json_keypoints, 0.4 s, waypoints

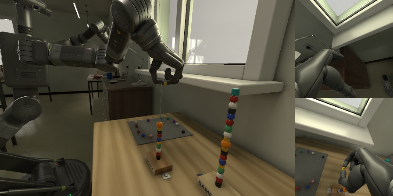R 320 -740 250, 18 25 -95, 81 -59 0, 1, tips 17 34 106, 19 56 108, 7 44 67, -10 42 59, -22 40 53. L 497 -86 362, 0 0 -100, -100 0 0, 96, tips 15 12 123, 21 -106 124, 4 -106 125, -13 -107 122, -28 -104 102. Camera -2 -1010 315, 65 72 -25, 74 -67 2
{"right": {"points": [299.2, -770.1, 364.4, 311.8, -734.2, 250.1, 328.7, -746.4, 250.1], "thumb": [17.4, 34.2, 106.0], "index": [18.9, 56.4, 107.9], "middle": [6.7, 43.7, 66.6], "ring": [-10.3, 41.6, 58.7], "little": [-21.8, 40.4, 53.4]}, "left": {"points": [496.8, -86.4, 482.3, 438.5, -86.2, 362.4, 554.5, -86.2, 362.2], "thumb": [15.1, 12.0, 123.1], "index": [21.1, -105.7, 124.2], "middle": [4.0, -106.2, 125.3], "ring": [-12.5, -106.9, 121.6], "little": [-28.1, -104.4, 102.2]}}

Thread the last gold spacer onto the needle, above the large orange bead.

{"right": {"points": [253.3, -795.1, 388.5, 266.6, -759.4, 274.2, 282.8, -771.1, 274.2], "thumb": [17.6, 36.5, 104.5], "index": [18.8, 53.3, 106.2], "middle": [6.6, 43.7, 67.1], "ring": [-10.5, 41.8, 58.4], "little": [-21.4, 40.3, 53.4]}, "left": {"points": [496.7, -86.2, 482.4, 438.6, -86.1, 362.4, 554.6, -86.1, 362.3]}}
